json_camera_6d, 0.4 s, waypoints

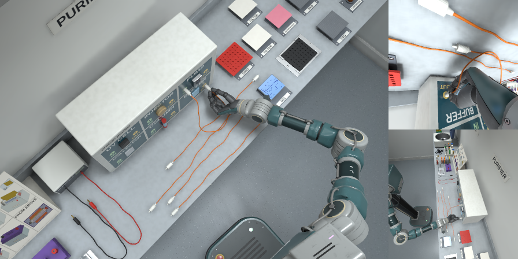R 76 -149 1514, -69 -70 19, -39 58 72, 1, tips 11 38 124, 21 55 125, 4 54 125, -10 40 66, -22 39 59. Base. Camera 1483, 1 -28 -96
{"arm": {"position": [0.076, -0.149, 1.514], "rotation": [0.611, -0.424, 0.669, -0.385, 0.579, 0.718], "gripper": 0.001, "thumb": [0.011, 0.038, 0.124], "index": [0.021, 0.055, 0.125], "middle": [0.004, 0.054, 0.125], "ring": [-0.010, 0.040, 0.066], "little": [-0.022, 0.039, 0.059]}, "base": [0.000, 0.000, 0.000]}

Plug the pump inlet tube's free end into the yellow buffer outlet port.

{"arm": {"position": [0.070, -0.153, 1.516], "rotation": [0.610, -0.423, 0.670, -0.386, 0.580, 0.718], "gripper": 0.001, "thumb": [0.011, 0.039, 0.124], "index": [0.021, 0.054, 0.125], "middle": [0.004, 0.055, 0.126], "ring": [-0.010, 0.040, 0.066], "little": [-0.021, 0.039, 0.059]}, "base": [0.000, 0.000, 0.000]}
